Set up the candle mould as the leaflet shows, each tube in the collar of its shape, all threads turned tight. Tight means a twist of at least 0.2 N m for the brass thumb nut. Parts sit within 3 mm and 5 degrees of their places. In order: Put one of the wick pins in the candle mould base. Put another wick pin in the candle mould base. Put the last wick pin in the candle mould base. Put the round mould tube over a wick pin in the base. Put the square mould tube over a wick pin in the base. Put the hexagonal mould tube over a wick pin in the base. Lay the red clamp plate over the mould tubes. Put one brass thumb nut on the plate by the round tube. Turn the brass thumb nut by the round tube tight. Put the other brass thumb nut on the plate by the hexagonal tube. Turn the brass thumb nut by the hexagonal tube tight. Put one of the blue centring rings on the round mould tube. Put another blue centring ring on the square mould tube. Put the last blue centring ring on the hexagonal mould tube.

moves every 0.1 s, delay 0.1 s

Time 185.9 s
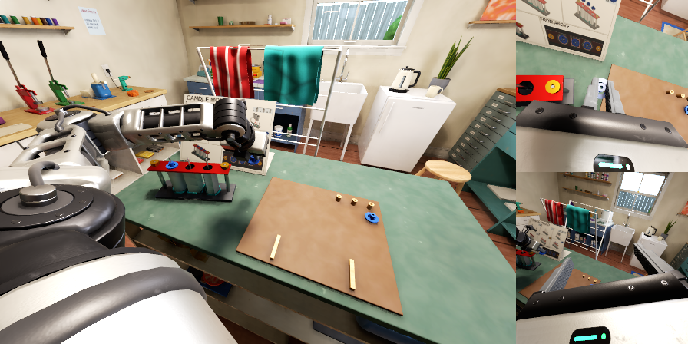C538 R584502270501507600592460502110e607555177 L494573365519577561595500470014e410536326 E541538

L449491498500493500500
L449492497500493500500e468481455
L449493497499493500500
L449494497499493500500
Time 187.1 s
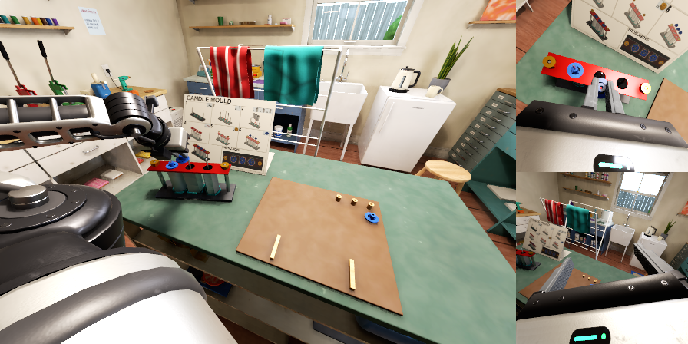C538 R584502270501507600592460502110e607555177 L440571364502577564600500497014e384519283 E541538

L500500500
hold
hold
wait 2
L500501510
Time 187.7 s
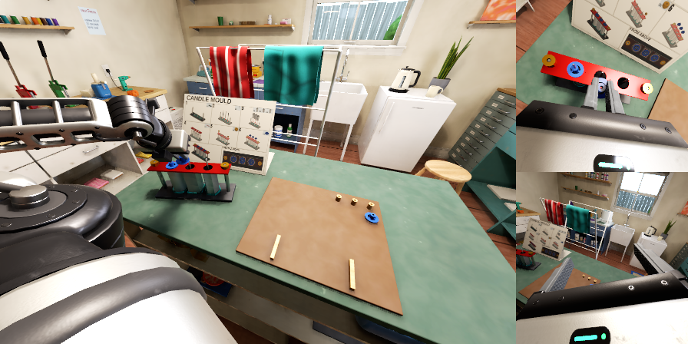C538 R584502270501507600592460502110e607555177 L440571363501577564600500498014e384519283 E541538

L500502520
L501502521
L501501516
L500502509
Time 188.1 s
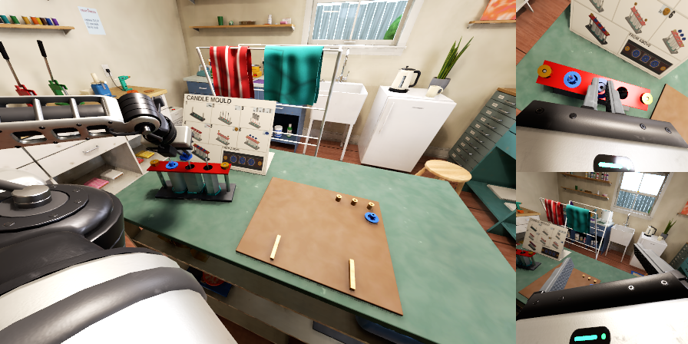C538 R584502270501507600592460502110e607555177 L441572371501577563600500498014e385520289 E541538

L500504504
L500505501
L500507500
L500512500
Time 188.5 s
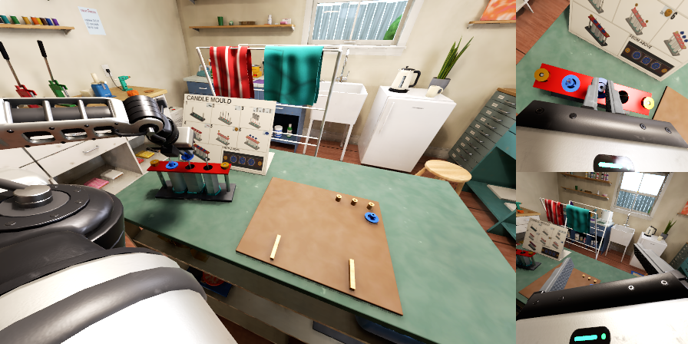C538 R584502270501507600592460502110e607555177 L441574373501577564600500498014e386521291 E541538

L499516500
L499515500
L499514499
L500511499
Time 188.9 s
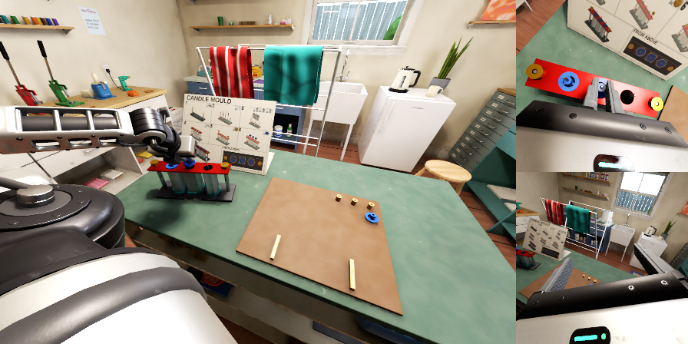C538 R584502270501507600592460502110e607555177 L440580372501577564600500497014e386521292 E541538

L500507500
L500504500
hold
hold
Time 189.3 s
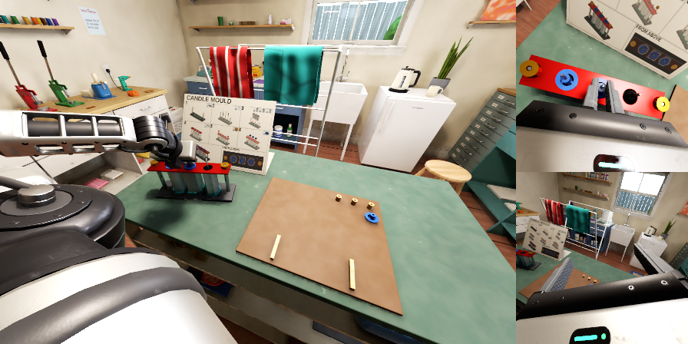C538 R584502270501507600592460502110e607555177 L440583372501577564600500498014e386521293 E541538

L500500500500500500511
hold
hold
L500500500
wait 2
L500488500
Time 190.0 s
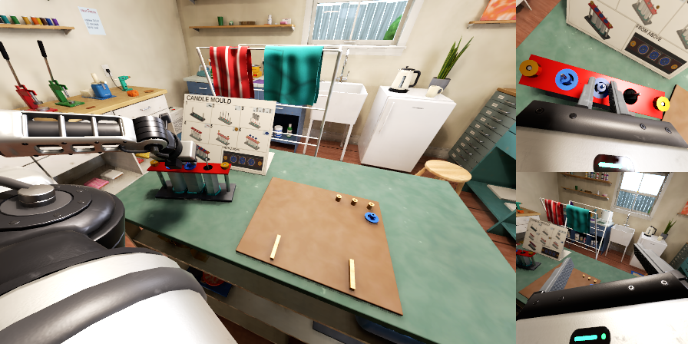C538 R584502270501507600592460502110e607555177 L440583372501577564600500498025e386521293 E541538

L501475500e498501494
L508466498500501500500
L519465496500503500525
L534481493500505500500
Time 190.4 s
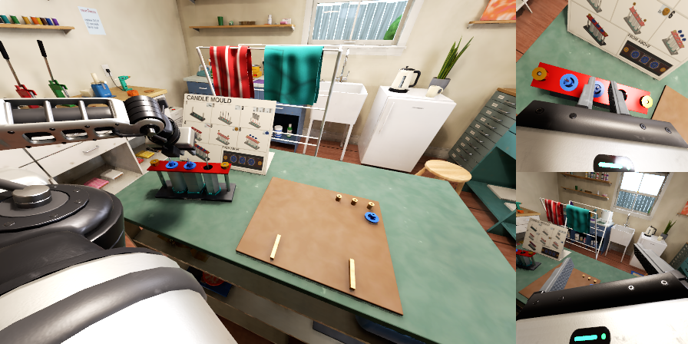C538 R584502270501507600591460502110e607555177 L442573372502577564600500497025e386521291 E541538

L546500490500507500500
L552509489500509500500
L552511489500509500500
L551511489500509500500
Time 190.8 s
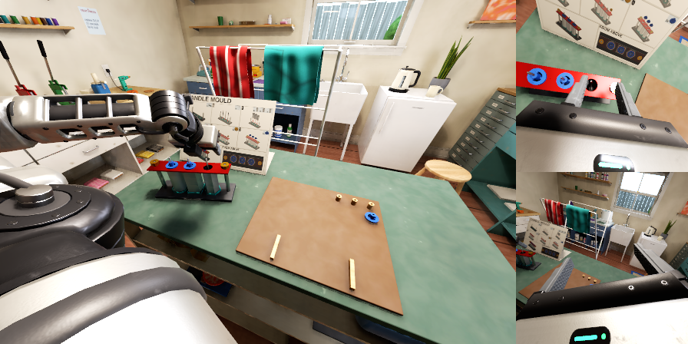C538 R584502270501507600592460502110e607555177 L463571367509577563599500485050e390524302 E541538

L551512489500509500500
L551512489500509499500
L551511489500509499500
L551511489500509500500
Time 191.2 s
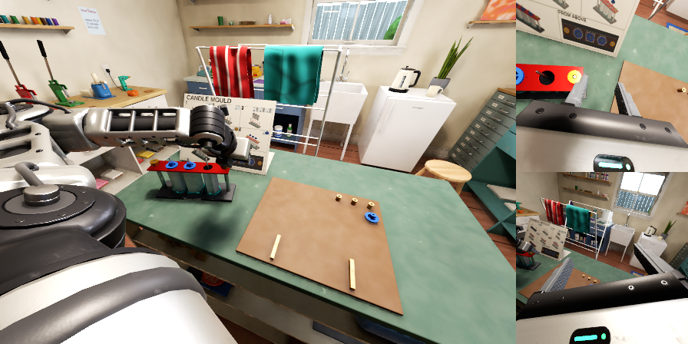C538 R584502270501507600592460502110e607555177 L486576361518577561596500472050e402532319 E541538

L551511489500509500500e540521530
L551511488500509500500e541519526
L551511488500509500500e545518522
L551511488500509500500e544518518
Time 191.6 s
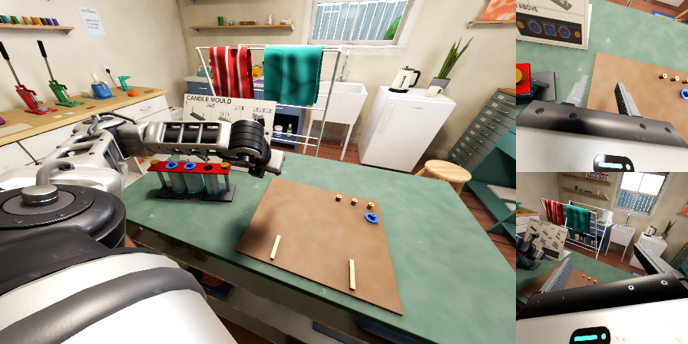C538 R584502270501507600592460502110e607555177 L508581356526577558591500459050e420542333 E541538

L551510488500509499500e544515514
L550511488500509499500
L550511488500509500500
L551511488500509500500
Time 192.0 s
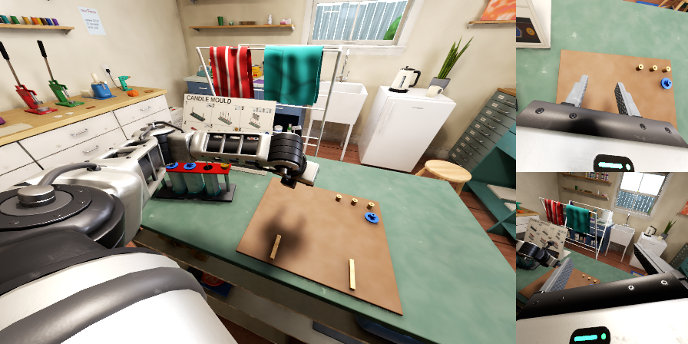C538 R584502270501507600591460502110e607555177 L531586350534577554585500447050e440549339 E541538

L551510488500509499500
L551510488501509499500
L550511488500509500500
L550511488500509500500e539503495
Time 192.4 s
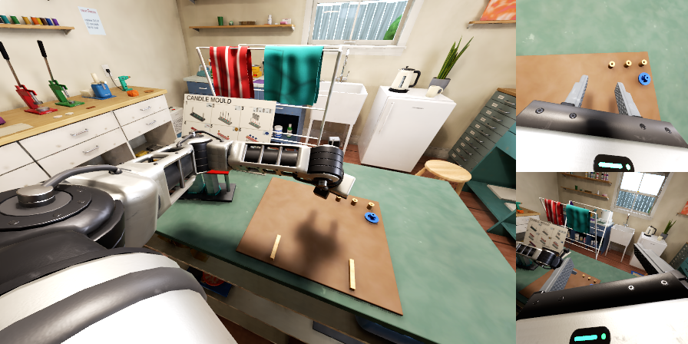C538 R584502270501507600592460502110e607555177 L554591344541577549577500436050e460555339 E541538

L550511488500509499500
L549510489500509499500
L547510490500509499500
L540509491500507499500
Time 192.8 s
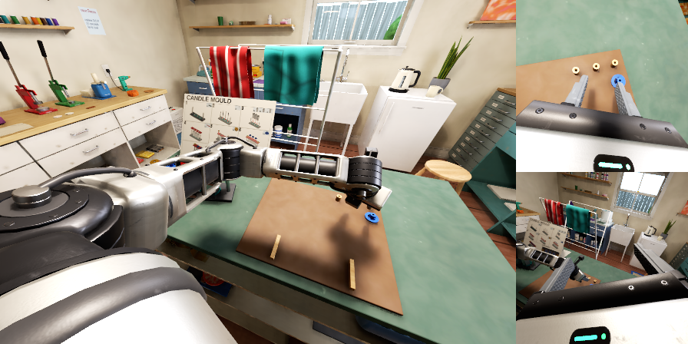C538 R584502270501507600592460502110e607555177 L575596339547577543567500426050e478556335 E541538

L531508492500506499500
L519509495500505499500
L508511499
L502508501500501500500
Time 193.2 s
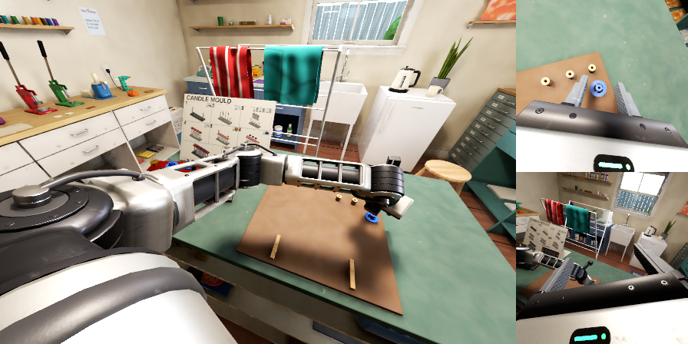C538 R584502270501507600592460502110e607555177 L587600335551577539561500421050e488558330 E541538

hold
L500500500
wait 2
L500507501
L501515501
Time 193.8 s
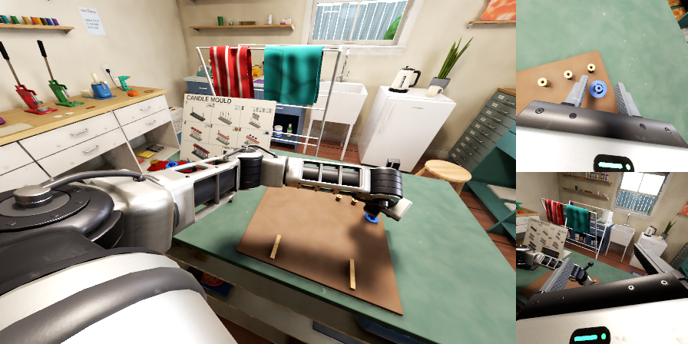C538 R584502270501507600592460502110e607555177 L588601336551577538560500420050e489558329 E541538

L501516501
L501512501501500500500
L500510500
L500509499
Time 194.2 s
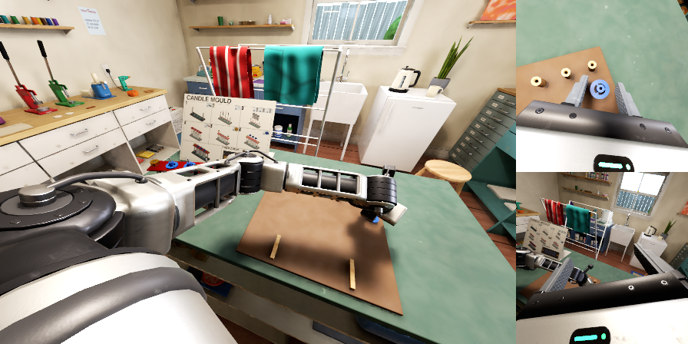C538 R584502270501507600592460502110e607555177 L588607336551577539560500420050e489561328 E541538

hold
hold
hold
hold
L500500501500500500460
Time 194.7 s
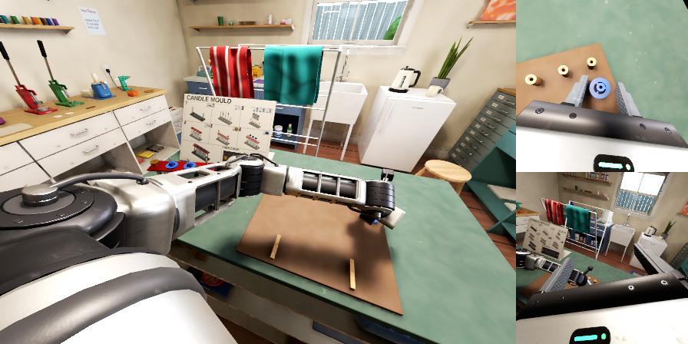C538 R584502270501507600592460502110e607555177 L588610336551577539560500420050e489562328 E541538

L500500501500500500460
L500500500500500500460
L500500500500500500486
hold
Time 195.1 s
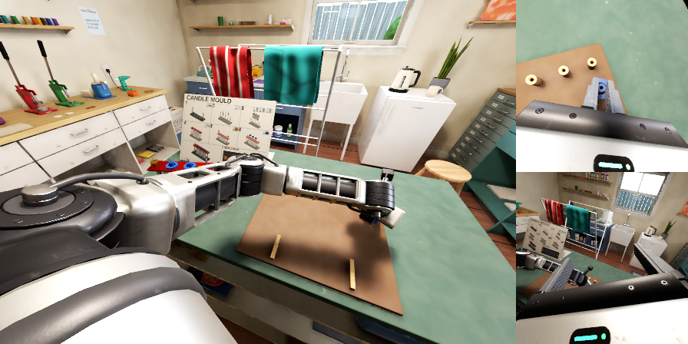C538 R584502270501507600592460502110e607555177 L588610336551577539560500420014e489562328 E541538

hold
L499487500
L496475500
L483469503500498500500
L468470506500495500500
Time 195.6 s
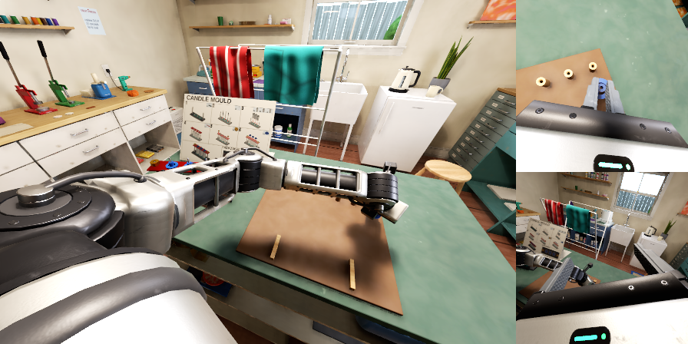C538 R584502270501507600592460502110e607555177 L586602336551577539561500420014e488560329 E541538

L456477509500493500500
L450485509499492500500e460493515
L448489510499491500500e458492513
L447490510500491501500
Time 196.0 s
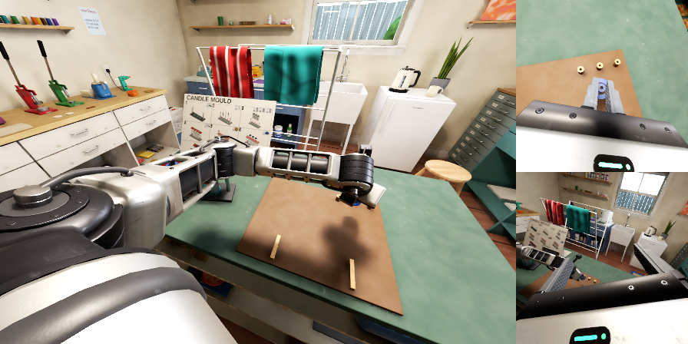C538 R584502270501507600592460502110e607555177 L567593340547576544569499427014e474556336 E541538

L447490510500491501500
L447489510500491500500
L447489510500491500500
L446490509500492501500
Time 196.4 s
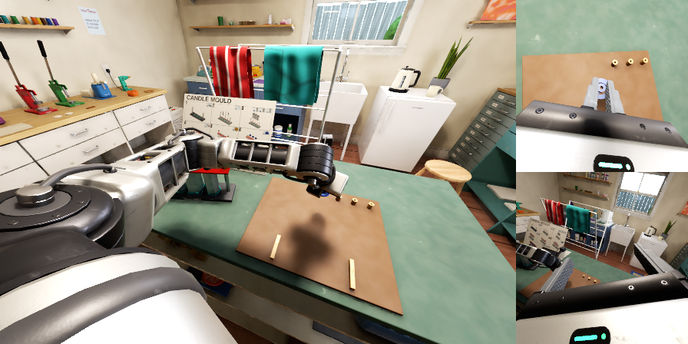C538 R584502270501507600592460502110e607555177 L544588345541576550578500437014e455553340 E541538

L446490509499492501500
L447489510499491500500
L447489510500491500500
L447490509500491501500
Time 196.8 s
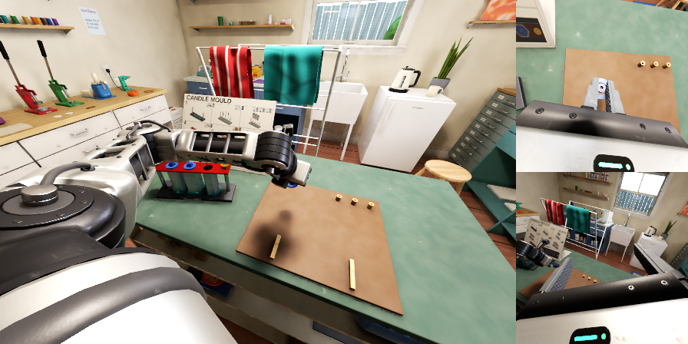C538 R584502270501507600592460502110e607555177 L520583350535576555585499447014e434548338 E541538

L447490509500491501500
L447489510500491500500
L447489510500492500500
L447489509499492500500
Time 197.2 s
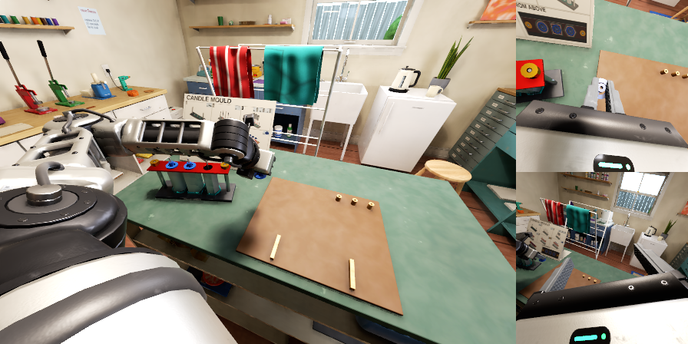C538 R584502270501507600592460502110e607555177 L497578354527576559591500459014e412539328 E541538

L447488509499491500500
L448489509500491500500e466478456
L449489509500492501500
L451490508500492501500
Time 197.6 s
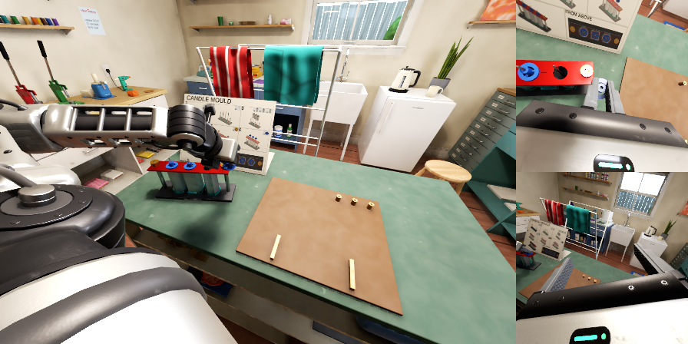C538 R584502270501507600592460502110e607555177 L476574358520576561595499470014e394527310 E541538

L457491507500493500500
L466494506500494500500
L478501504500496500500
L489507502500498500500
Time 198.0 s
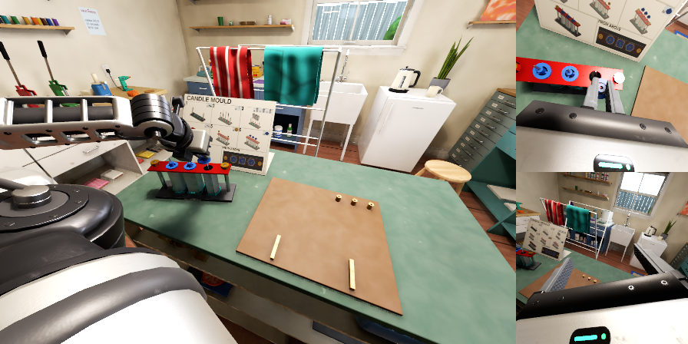C538 R584502270501507600591460502110e607555177 L456570362513577563598499481014e386522294 E541538

L496506501
hold
L500501500
hold
hold
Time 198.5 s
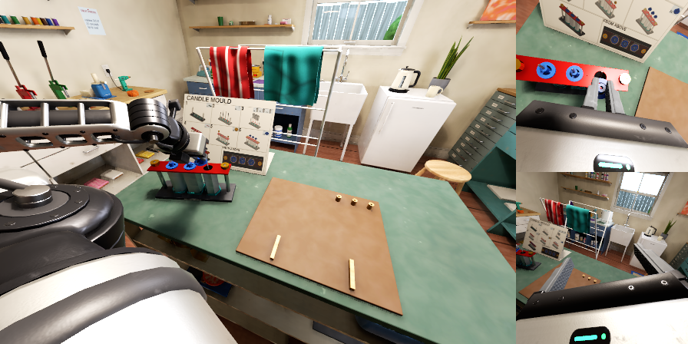C538 R584502270501507600592460502110e607555177 L454572362512577563598499482014e386521292 E541538

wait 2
L502500510
L503500520
L502501521
L501500516
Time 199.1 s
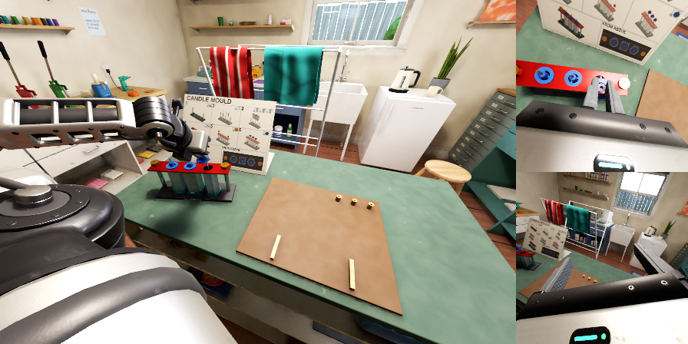C538 R584502270501507600592460502110e607555177 L455572367512577563598499482014e387522295 E541538

L501501509
L501503505
L500505502
L500507500
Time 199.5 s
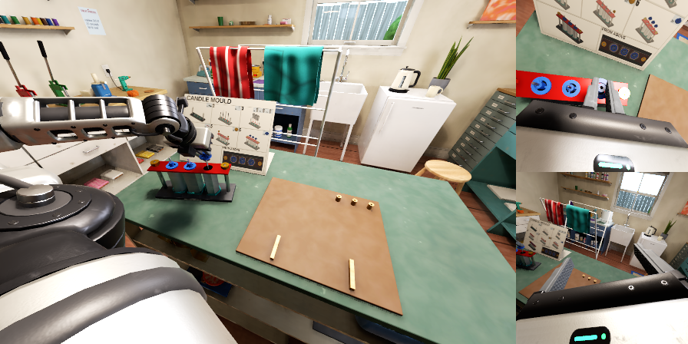C538 R584502270501507600592460502110e607555177 L456573372512577563598500482014e388523299 E541538

L500512499
L501516498
L501516498
L501514498
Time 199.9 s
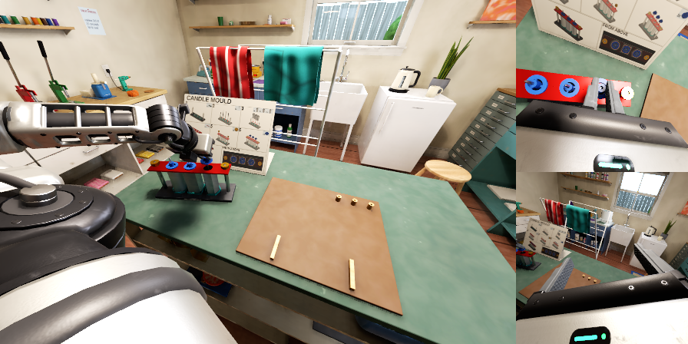C538 R584502270501507600592460502110e607555177 L456577372512577563598500482014e389523300 E541538

L500511499
L500507500
L500504500
hold
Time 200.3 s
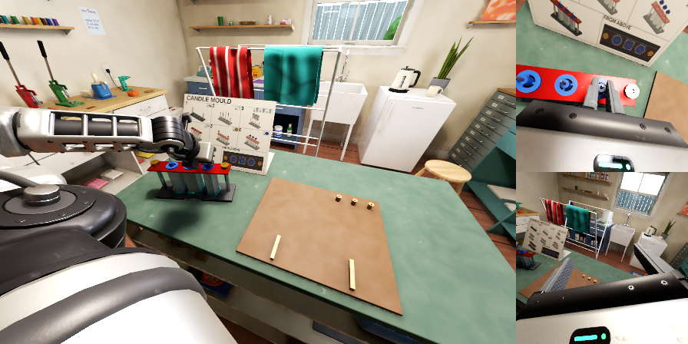C538 R584502270501507600592460502110e607555177 L456583371512577563598500482014e389523300 E541538

hold
hold
L500500500500500500511
hold
hold
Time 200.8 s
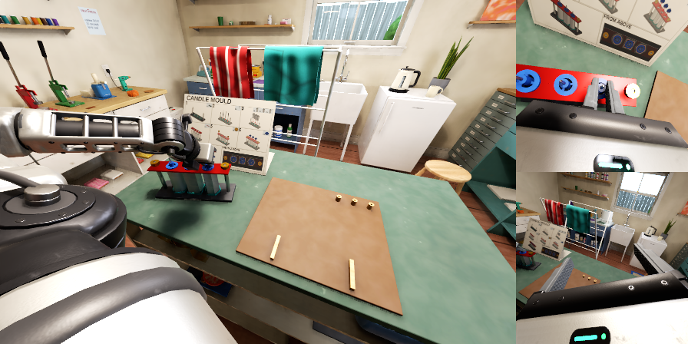C538 R584502270501507600592460502110e607555177 L456583371512577563598500482022e389523301 E541538

hold
hold
hold
L500488500
L500476499500500500535
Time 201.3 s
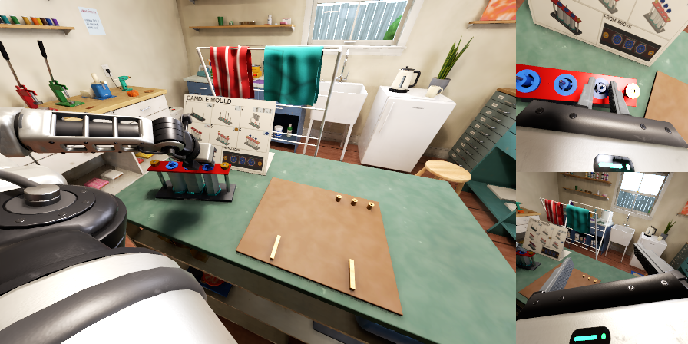C538 R584502270501507600592460502110e607555177 L456583371512577563598500482025e389523301 E541538

L500465494
L500458489e496501489
L500458485
L500461483
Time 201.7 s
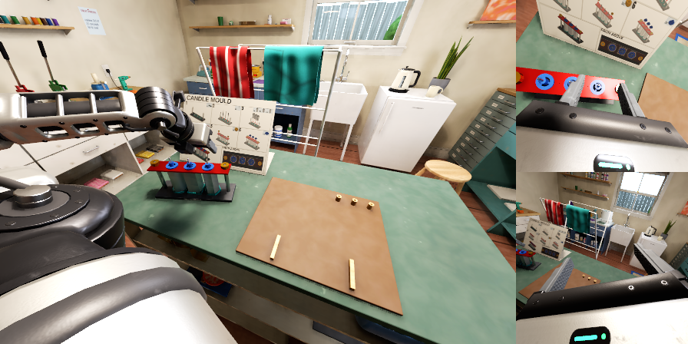C538 R584502270501507600591460502110e607555177 L456566367512577563598499482060e387522297 E541538

L500467485
L500472488
L500479491500499501500
L500484493
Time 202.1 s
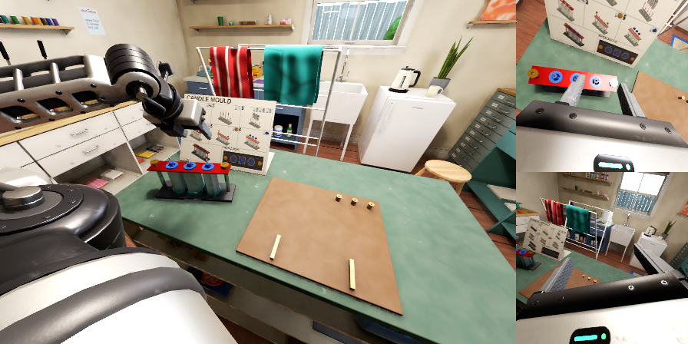C538 R584502270501507600592460502110e607555177 L456552361512577563598500482060e386522293 E541538

L500492496500500500500
L500498499
hold
hold
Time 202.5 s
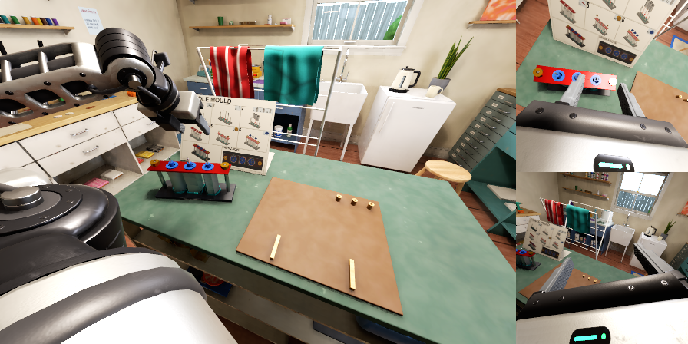C538 R584502270501507600592460502110e607555177 L456549360511577563598500482060e386522294 E541538

L500500500
hold
hold
hold
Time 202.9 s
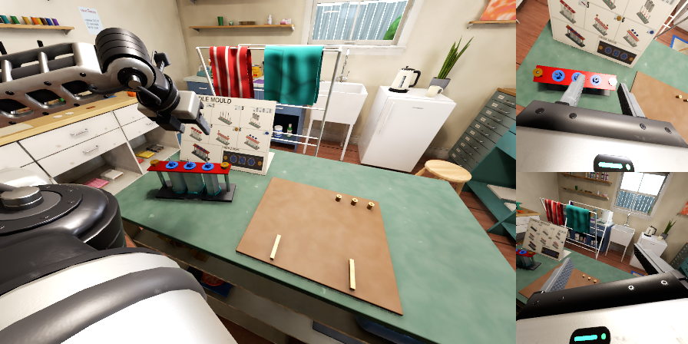C538 R584502270501507600592460502110e607555177 L456549360511577563598500482060e386522294 E541538

hold
hold
hold
hold
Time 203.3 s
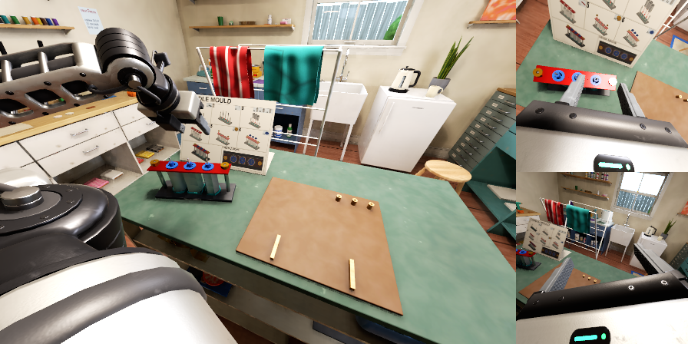C538 R584502270501507600592460502110e607555177 L456549360511577563598500482060e386522294 E541538

done
